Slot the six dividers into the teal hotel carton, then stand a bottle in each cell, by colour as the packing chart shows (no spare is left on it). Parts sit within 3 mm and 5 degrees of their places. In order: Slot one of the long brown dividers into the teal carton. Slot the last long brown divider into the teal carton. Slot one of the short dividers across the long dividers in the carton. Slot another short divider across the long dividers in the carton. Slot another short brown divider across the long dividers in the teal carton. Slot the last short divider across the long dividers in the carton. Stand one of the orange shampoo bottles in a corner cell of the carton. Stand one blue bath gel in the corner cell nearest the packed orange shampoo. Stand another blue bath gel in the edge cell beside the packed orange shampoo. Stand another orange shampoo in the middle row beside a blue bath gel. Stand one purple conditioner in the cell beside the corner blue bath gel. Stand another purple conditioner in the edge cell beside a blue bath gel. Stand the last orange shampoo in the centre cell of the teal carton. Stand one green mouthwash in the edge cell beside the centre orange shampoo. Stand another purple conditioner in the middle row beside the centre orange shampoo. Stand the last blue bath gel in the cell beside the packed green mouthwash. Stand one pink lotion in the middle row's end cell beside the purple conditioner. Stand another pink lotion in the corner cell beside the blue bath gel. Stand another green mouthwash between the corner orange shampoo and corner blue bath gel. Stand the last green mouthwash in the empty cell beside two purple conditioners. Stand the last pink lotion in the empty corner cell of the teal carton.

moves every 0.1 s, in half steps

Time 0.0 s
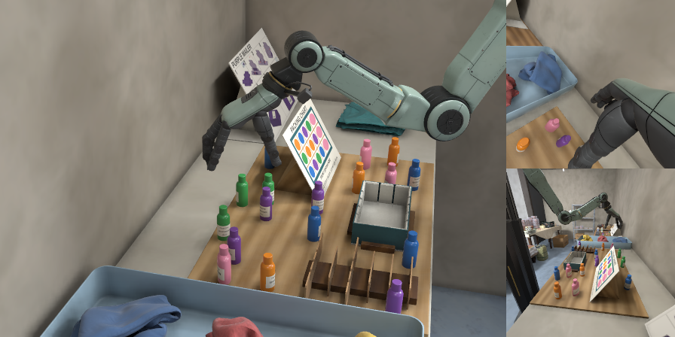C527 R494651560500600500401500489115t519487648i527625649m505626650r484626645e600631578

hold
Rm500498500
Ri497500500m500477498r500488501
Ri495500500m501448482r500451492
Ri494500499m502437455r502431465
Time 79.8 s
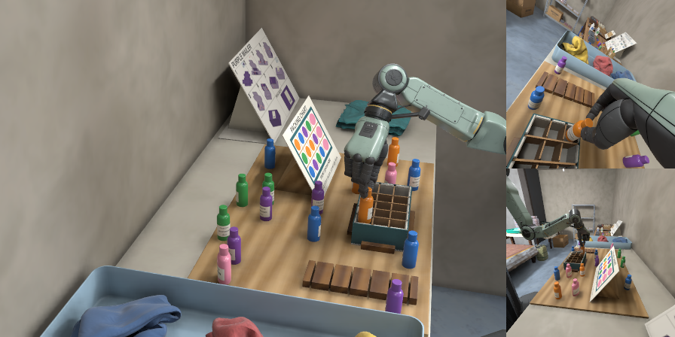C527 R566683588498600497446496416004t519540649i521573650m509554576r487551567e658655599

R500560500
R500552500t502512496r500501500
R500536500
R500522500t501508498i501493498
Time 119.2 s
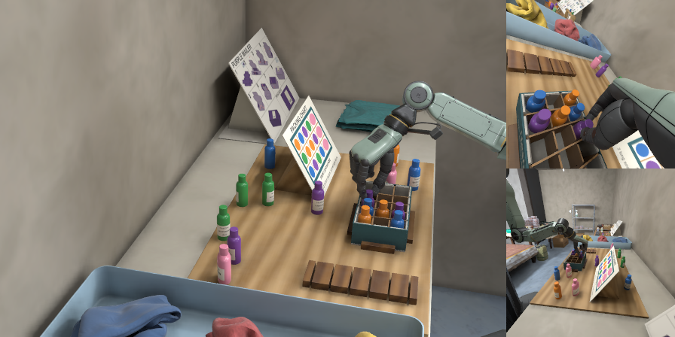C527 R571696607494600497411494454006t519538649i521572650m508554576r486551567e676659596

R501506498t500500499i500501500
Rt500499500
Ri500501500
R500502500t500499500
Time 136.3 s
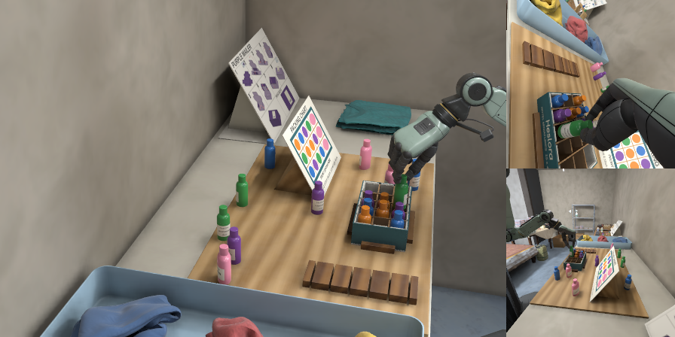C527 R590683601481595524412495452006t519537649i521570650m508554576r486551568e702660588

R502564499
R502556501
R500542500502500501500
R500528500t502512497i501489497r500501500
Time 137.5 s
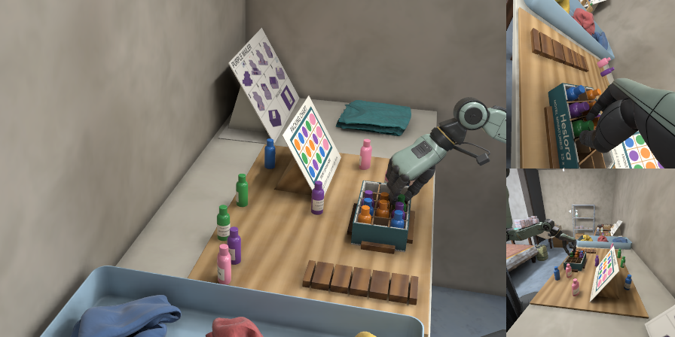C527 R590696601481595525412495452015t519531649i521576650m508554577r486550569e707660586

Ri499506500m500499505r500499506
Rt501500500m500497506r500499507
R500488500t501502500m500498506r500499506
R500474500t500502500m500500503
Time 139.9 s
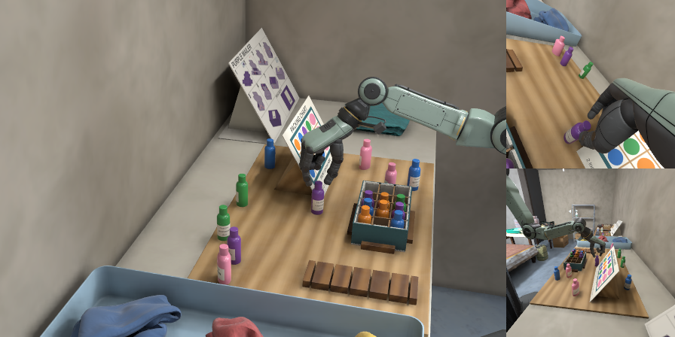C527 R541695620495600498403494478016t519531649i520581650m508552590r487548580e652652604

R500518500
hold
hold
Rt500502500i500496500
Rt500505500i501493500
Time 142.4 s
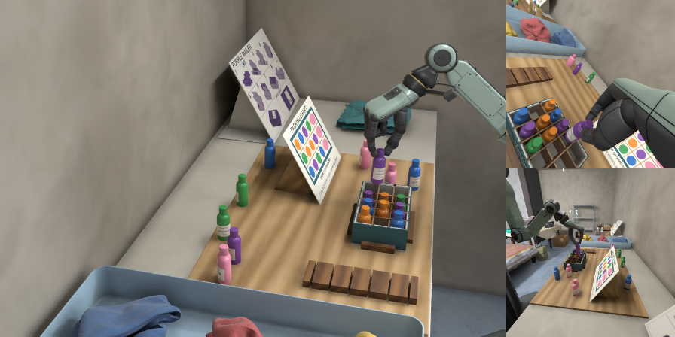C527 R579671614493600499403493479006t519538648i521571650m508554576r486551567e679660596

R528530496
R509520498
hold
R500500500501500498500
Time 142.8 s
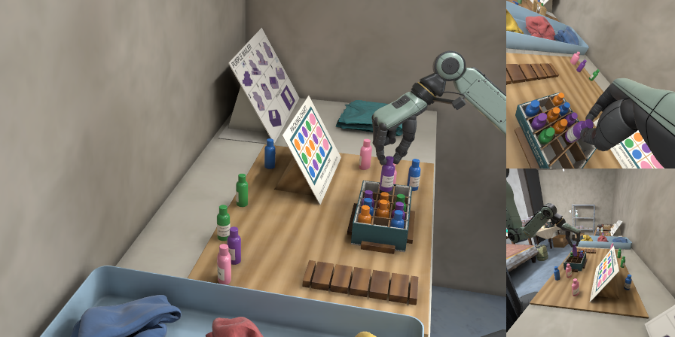C527 R583675614494600498403494479006t519538648i521571650m508554576r486551567e683660594

hold
R500502500
R500518500501500498500
R500536500
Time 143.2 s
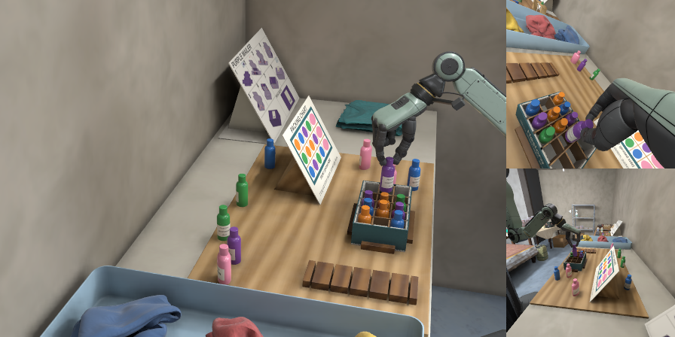C527 R583676614495600499402495479006t519538648i521571650m508554576r486551567e683660594

R500552500501500498500
R500564500
R500562500
R502554501
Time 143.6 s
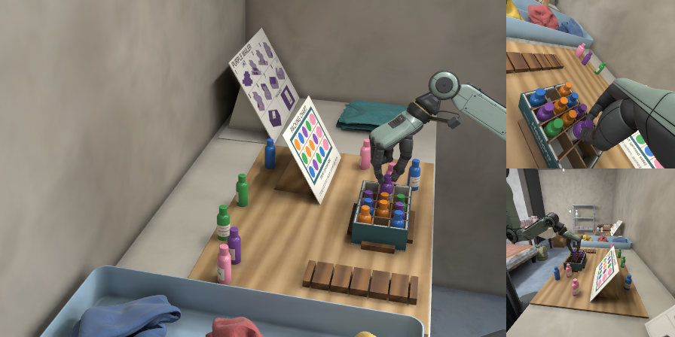C527 R583690614497600499402497478006t519538648i521571650m508554576r486551567e687661592

R502538501
R500524500t501509498i501491498
R500512500t500503499i500497499
R500506500t500499500i500500499
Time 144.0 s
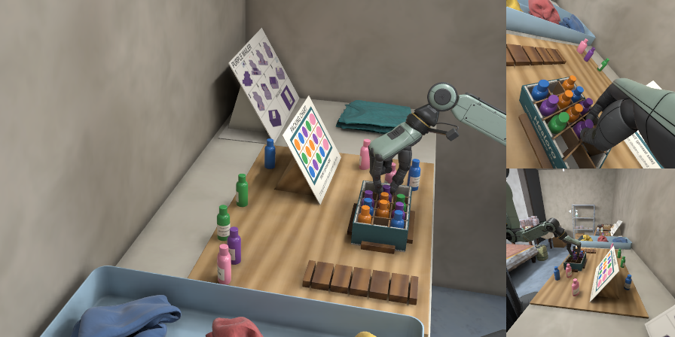C527 R583696614496600499402496478006t519537648i521572650m508554576r486551567e689661591

Ri500501500
Ri500501500
Rt500499500i500501500
Rt500497500i500503500
Rt500494500i499507500m500499503r500499503
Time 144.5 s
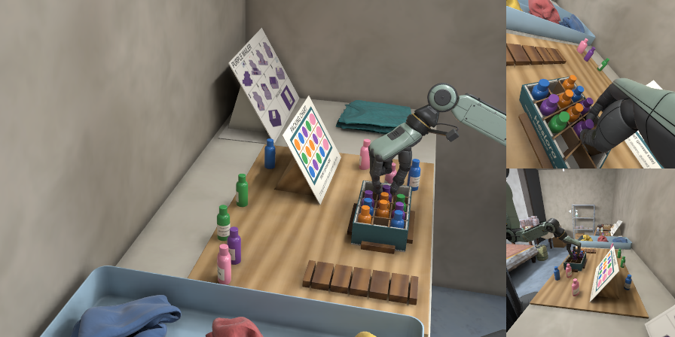C527 R583696614496600499402496478010t519535648i521574650m508554576r486551567e689661591

Rm500498505r500499506
Rt500498500m500499509r500499506
R500498500t500501500r500499507
R500486500m500501505r500499506
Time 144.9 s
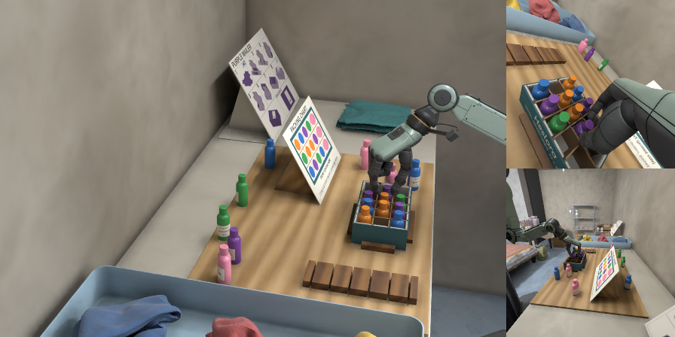C527 R583696614496600499402496478016t519531648i520581650m508552585r487550575e689661591

R501472502500502500500m500500503r500499505
R511466513500508500500m500500503
R519468528500518500500
R528476539500534500500m500500502
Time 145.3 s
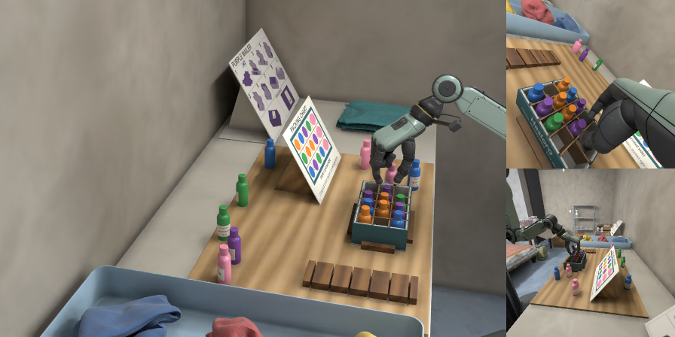C527 R585690617496600499401496485016t519532648i520581650m508552588r487549579e690661591

R533486545502546501500
R536492550502554501500
R536496550500556500500
R535498552500556500500
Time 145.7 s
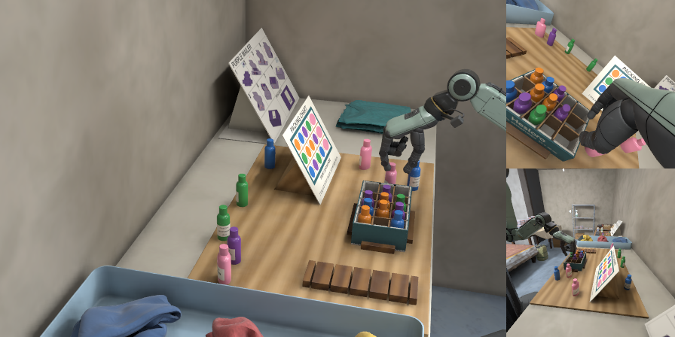C527 R593687627496600501403496524015t519532648i520581650m508552589r487549580e697661587

R537500552502556501500
R537500552502556501500
R537502552502558499500
R535504552502558499500
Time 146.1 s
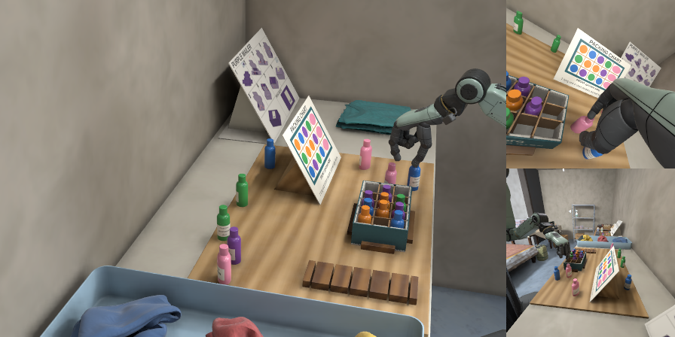C527 R601687639496600502422495562015t519532648i520581650m508552589r487549580e702660585

R535504552502554501500
R534504549502548501500
R531504546502540499500
R523506536501526498500
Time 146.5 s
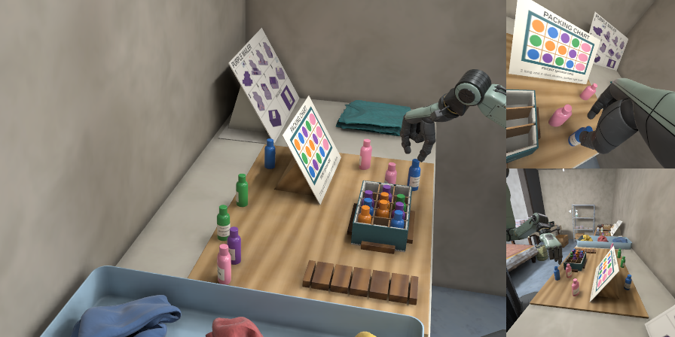C527 R608688650496600504449495586015t519532648i520581650m508552589r487549580e701660585

R516510525501512498500
R509508513
hold
hold
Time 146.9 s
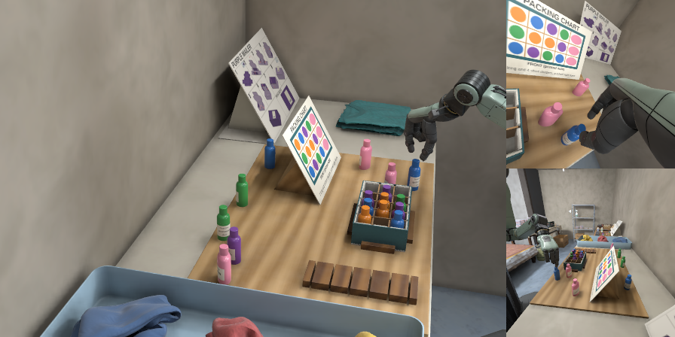C527 R611689653497600504454495589015t519532648i520581650m508552589r487549580e701660585

hold
R500514500500502500500
R500528500
R500534500
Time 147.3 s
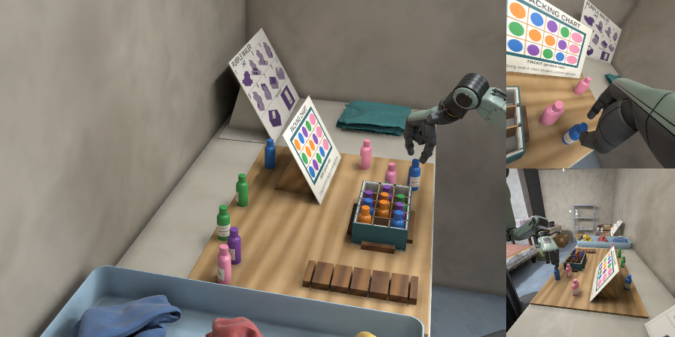C527 R611692653498600504455495589015t519532648i520581650m508552589r487549580e702660584

R500530500
R500518500
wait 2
Rt500501500i500498500
Rt500504500i500495500
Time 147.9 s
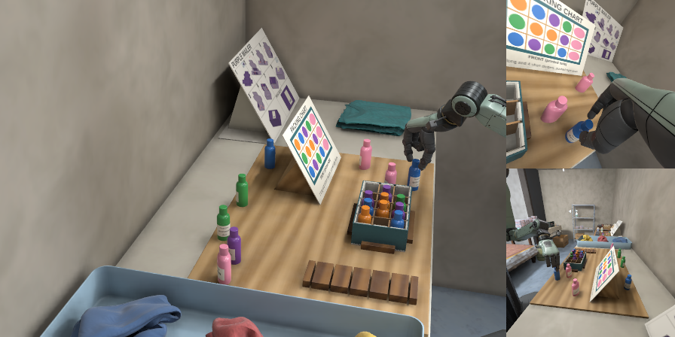C527 R611696653497600504454495589015t519532648i520580650m508552589r487549580e702660584

hold
Rt500504500i500495500
Rt500503500i500495500
Rt500503500i501495500
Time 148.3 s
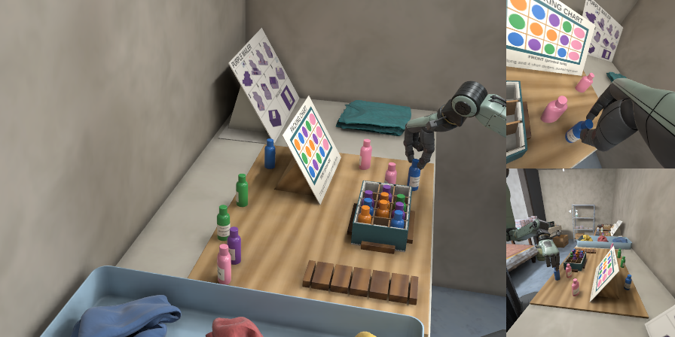C527 R611696653497600504455495589007t519536648i521574650m508552589r487549580e702660584

Rt500504500
Rt501503499i501496498
Rt501508498i501491497m500500497r500500497
Rt501512497i502488496m500499496
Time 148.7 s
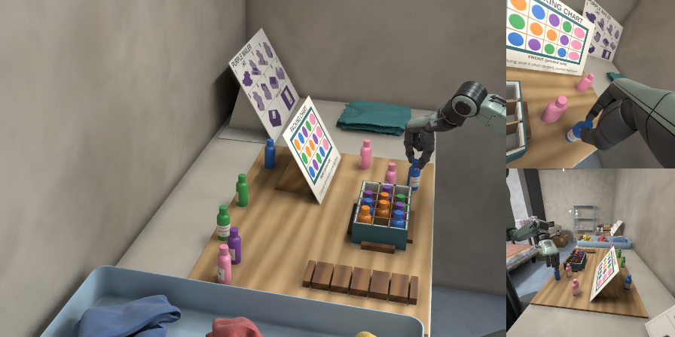C527 R611696653497600504455495589006t519537648i521572650m508552589r487549579e702660584

R500498500t501512497m500500496r500500496
R500484500i502488497m500500496r500500497
R500462500m500500496r500500497
R497434495m500500496r500500497
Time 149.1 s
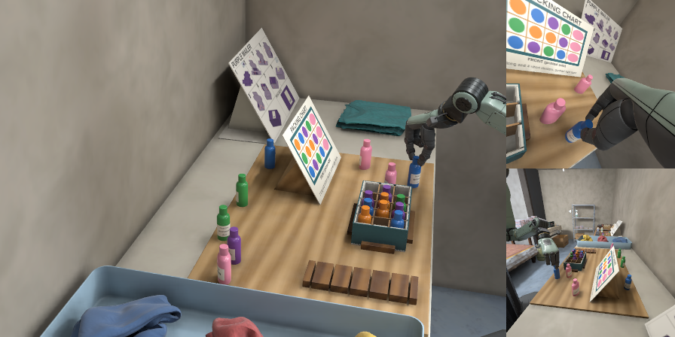C527 R611693653497600504455495589005t519538649i522571650m508552583r487549574e702660584

R492416483
R484412462t502512496m500500496r500501497
R475422441
R466442422m500500497r500501497
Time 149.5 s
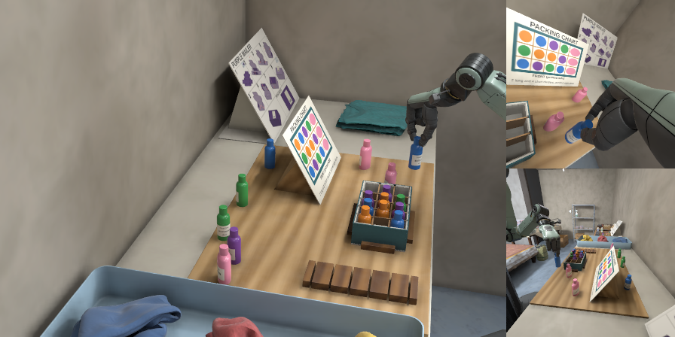C527 R608675646497600505455494589005t519538648i522571650m508552578r487550571e696661588

R460464407t502512497m500501498r500501497
R458484401
R456498400
R458508405
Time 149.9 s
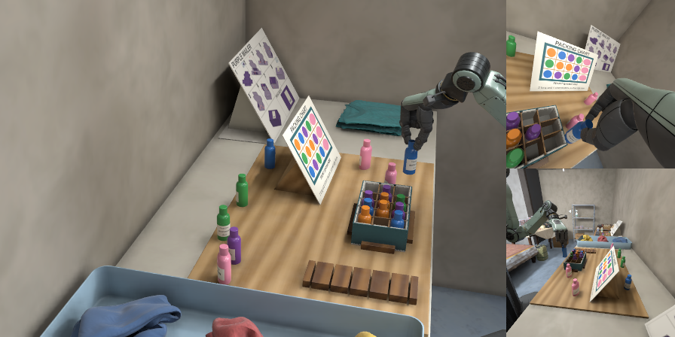C527 R599670625497600505455494589005t519538648i522571650m508553577r487551568e690661590

R464516415
R475522441
R487524467
R496516486
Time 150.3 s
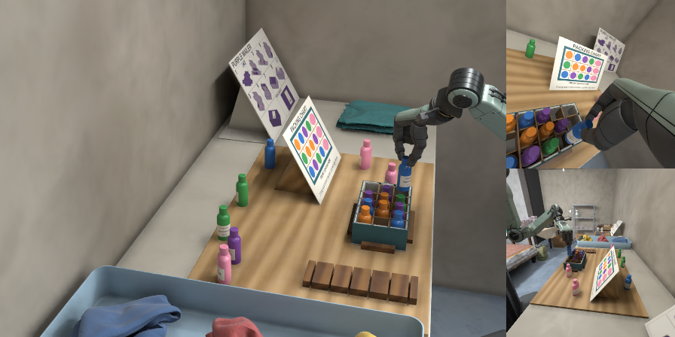C527 R593674612497600505455494589005t519538648i522571650m508553577r487551568e687661590

hold
R500500500
hold
R498502499
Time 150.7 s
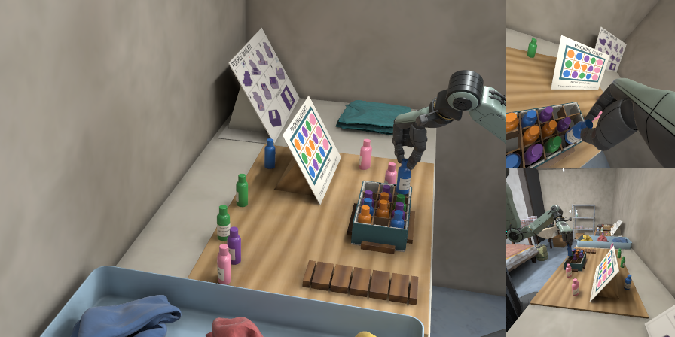C527 R593675611497600505455495589005t519538648i522571650m508553577r487551568e687661590

R500516500
R501534502502500501500
R501552502
R500562500
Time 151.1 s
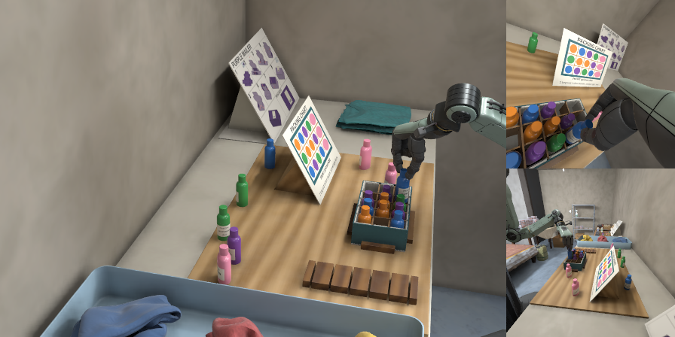C527 R593684612498600505455494589005t519538648i522571650m508553577r487551568e691661590

R501562498
R502556501
R500540500499500502500t503512497i501489496m500501499r500501500
R500522500t503509498i501491497
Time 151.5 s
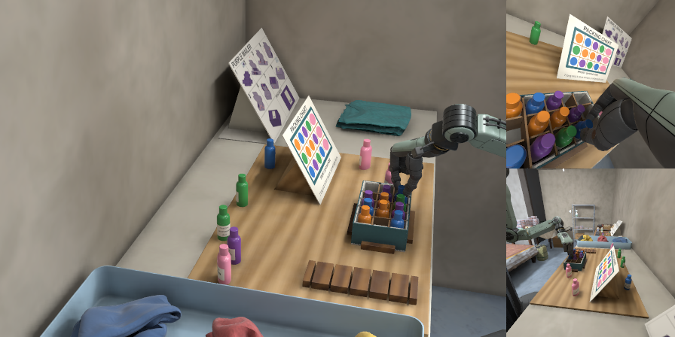C527 R593695612497600505455494589006t520538648i521571650m508554576r487551568e695661590

R500512500t501503499i501497499m500499500
R500506500t499500500i501500500m500499501r500499500
Rt499499500i500501500
hold
R500502500t500499500i500501500
